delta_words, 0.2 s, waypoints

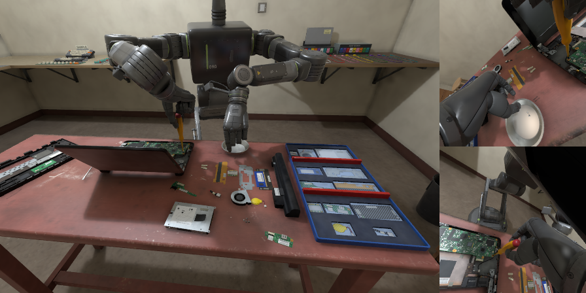R -134 262 561, -1 99 12, 38 -11 92, 8, tips 15 30 124, 15 60 126, 7 45 63, -10 43 56, -22 41 51. L 28 355 559, 0 100 0, 19 0 98, 9, tips 15 -30 125, 15 -64 126, 6 -43 75, -10 -40 66, -21 -39 60. Base. Camera 399, -1 54 84, 100 2 0

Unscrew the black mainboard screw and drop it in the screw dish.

R right 1 down 1 away 1 ccw 16 close 8t501510497i501490497m500500500r500499501l500500500 L down 1 tipaway 0 open 1t500500500i500500500m500500500r500501499l500500499 B500500500
